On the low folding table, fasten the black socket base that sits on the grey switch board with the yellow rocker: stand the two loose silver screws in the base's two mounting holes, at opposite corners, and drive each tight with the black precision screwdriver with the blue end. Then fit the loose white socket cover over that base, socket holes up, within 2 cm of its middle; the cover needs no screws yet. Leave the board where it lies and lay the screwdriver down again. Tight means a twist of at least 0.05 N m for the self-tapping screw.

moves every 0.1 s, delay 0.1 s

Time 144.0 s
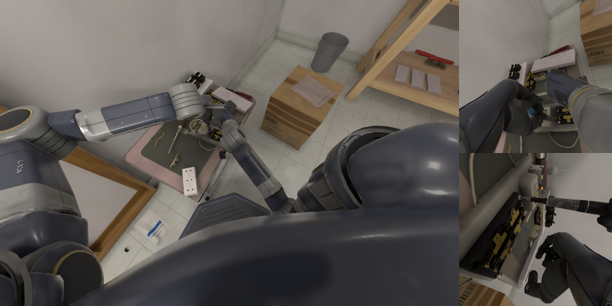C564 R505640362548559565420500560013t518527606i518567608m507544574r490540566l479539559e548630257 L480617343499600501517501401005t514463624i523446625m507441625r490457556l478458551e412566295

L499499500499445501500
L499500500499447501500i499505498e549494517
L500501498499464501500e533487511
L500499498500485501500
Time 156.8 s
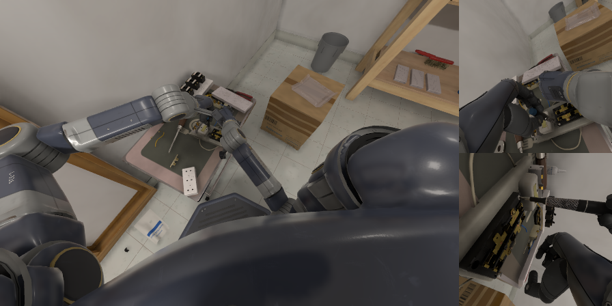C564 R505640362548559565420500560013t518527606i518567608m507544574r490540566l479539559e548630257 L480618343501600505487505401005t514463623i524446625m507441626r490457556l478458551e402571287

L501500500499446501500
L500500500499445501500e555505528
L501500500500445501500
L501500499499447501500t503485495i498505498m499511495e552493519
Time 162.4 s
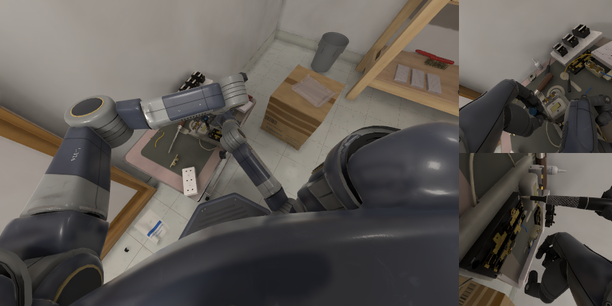C564 R505640362548559565420500560013t518527606i518567608m507544574r490540566l479539559e548630257 L479618343496600502585504447004t515463624i524446625m506442625r490457556l478458551e431568302

Lt502485495m500510495
L500501499t502489497i499503499m500508497
L500502499e500495501
L501502499500514500500e486485499
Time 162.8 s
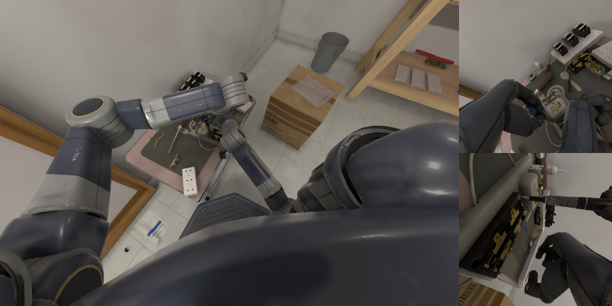C564 R505640362548559565420500560013t518527606i518567608m507544574r490540566l479539559e548630257 L479618343496600502585504447005t515464624i524446625m507441625r490457556l478458551e431568302

L500502499500537500500t502487496m499509496
L499503499500550500500t502486495i498505498e451489485
L499502498500554500500t501484494i498506497m499510495
L500502497499555500500i498507497
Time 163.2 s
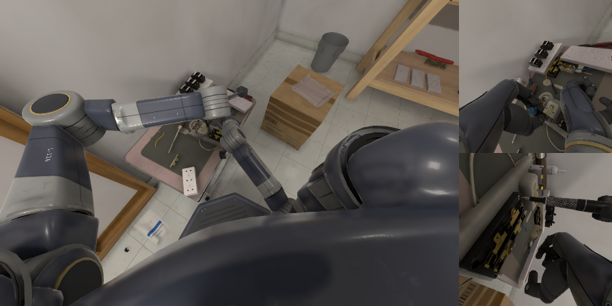C564 R505640362548559565420500560013t518527606i518567608m507544574r490540566l479539559e548630257 L479618344498600504535505406004t518463624i524444625m506443625r490457556l478458551e413562297

L500502498499555500500t499485495i498508497m500509496
L500502498500551500500t498486495e459494471
L500502498500544499500
L499503498500539499500
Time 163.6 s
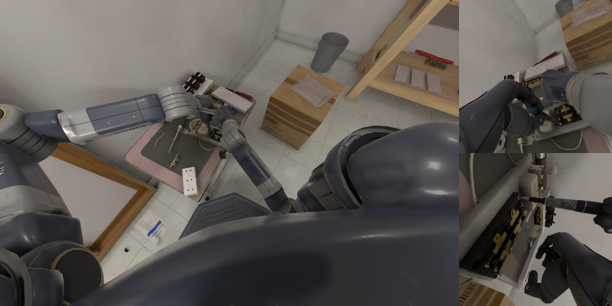C564 R505640362548559565420500560013t518527606i518567608m507544574r490540566l479539559e548630257 L480618343501600504462504408004t518463624i524444625m506443625r490457556l478458551e397559285

L499503499500537499500
L499502500500535500500
L499502500500533500500
L500502500500534500500t497485495m500508497
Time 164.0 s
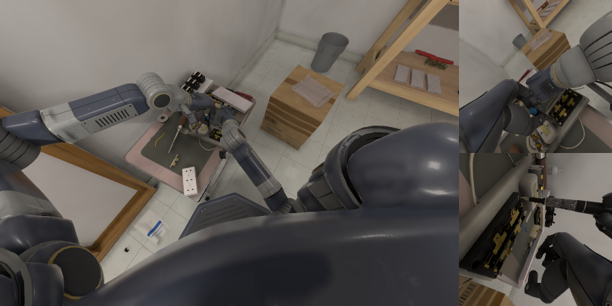C564 R505640362548559565420500560013t518527606i518567608m507544574r490540566l479539559e548630257 L479618343503600503421504439004t518463624i524444625m506443625r490457556l478458551e394561282

L500502500500537499500e512534505
L500502499500539499500e521541509
L500502498499544500500t496485494e531531517
L500503498499550500500
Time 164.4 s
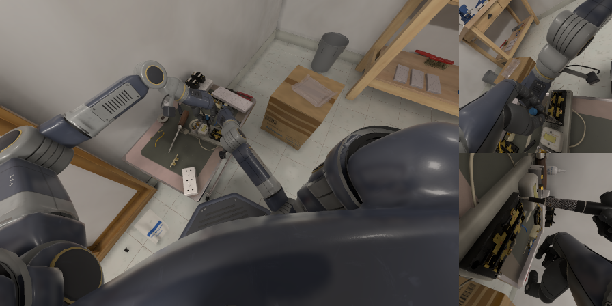C564 R505640362548559565420500560013t518527606i518567608m507544574r490540566l479539559e548630257 L479618343504600500400504494005t518463624i524444625m507443625r490457556l478458551e402574286

L501502498500540499500
L501501499500519500500t494485494
hold
hold
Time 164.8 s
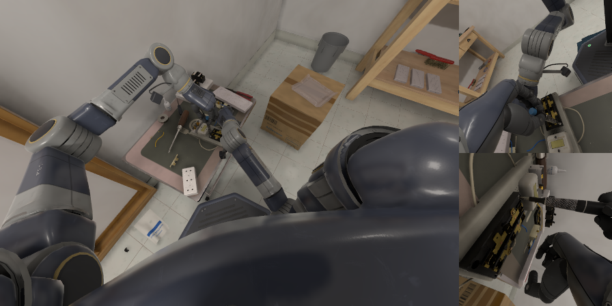C564 R505639362548559565420500560013t518527606i518567608m507544574r490540566l479539559e548630257 L479618343504600499404505529005t519463624i524445625m507443625r490457556l478458551e411574292

hold
L500500499
L500499499500497500500
L500499499500477500500t493485494i498507497m499508496e479501486
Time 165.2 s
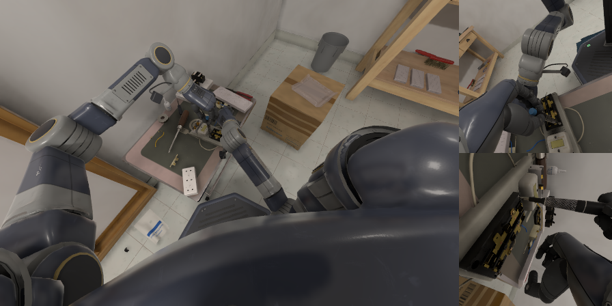C564 R505639362548559565420500560013t518527606i518567608m507544574r490540566l479539559e548630257 L479618343504600498404504527005t516463624i524445625m507442626r490457556l478458551e410574292

L500500499500458500500t495490497i499503499m499507497
L500499498500454500500t498489497m499509496
L501499498501457500500t501487496m499511495
L502500499501460500500t502484494i500502499
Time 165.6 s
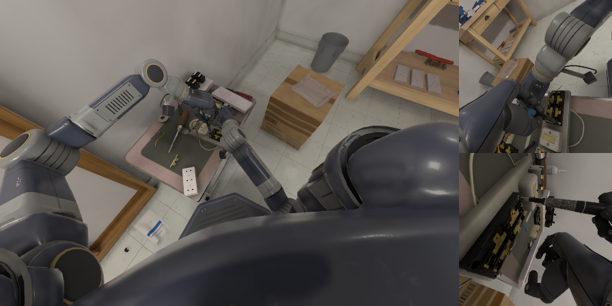C564 R505640362548559565420500560013t518527606i518567608m507544574r490540566l479539559e548630257 L479618343503600501407504464005t511464624i523447624m507440626r490457556l478458551e397575282

L501500499500462500500t503484494m499512494
L501500499500462500500
L501500499500462500500t504485495i499503499
L502500499500460500500
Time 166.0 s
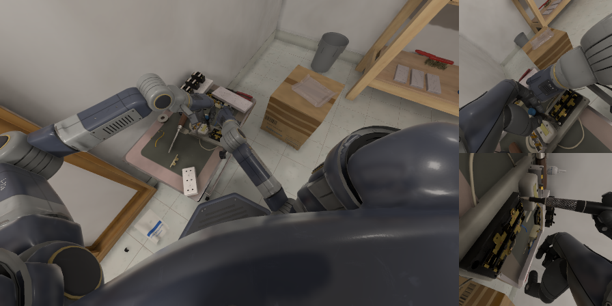C564 R505640362548559565420500560013t518527606i518567608m507544574r490540566l479539559e548630257 L480618343502600503441504419004t512463624i524447624m506440626r490457556l478458551e395571281

L501499500500458500500
L501499501500453500500
L501500501501448500500
L501500501501446501500e548507529
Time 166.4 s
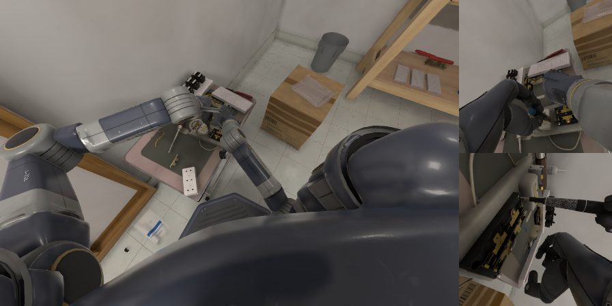C564 R505640362548559565420500560013t518527606i518567608m507544574r490540566l479539559e548630257 L480618343500600504507504400005t513463624i523446625m506440625r490457556l478458551e407575290

L501499500500446501500
L500499500499445501500e556503523
L500501499499447501500e551490520
L500500498499464501500t504485495e533486513
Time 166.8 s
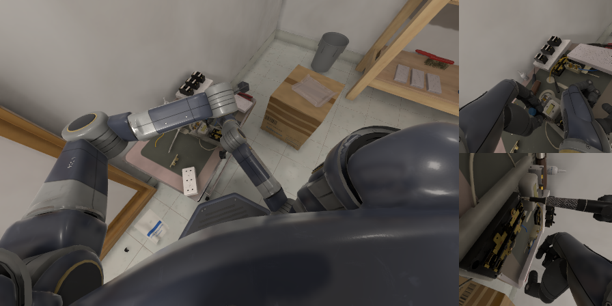C564 R505639362548559565420500560013t518527606i518567608m507544574r490540566l479539559e547630257 L480618344497600503577504436004t513463624i523446625m506440625r490457556l478458551e429575300

L500499498499485501500
hold
L500499499500500500500
Lt502490497i499502499m500510496
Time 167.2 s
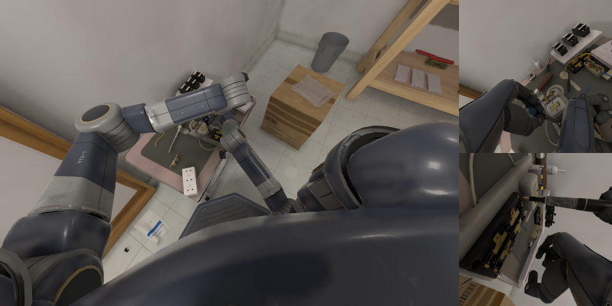C564 R505640362548559565420500560013t518527606i518567608m507544574r490540566l479539559e548630257 L480618343496600502585504447005t515463624i524446625m506441625r490457556l478458551e432573301

L500501500
L501502500500502500500i499503499e498494501
L501502499500519500500t500488496e482485499
L499503498500540500500t500487495i499504499
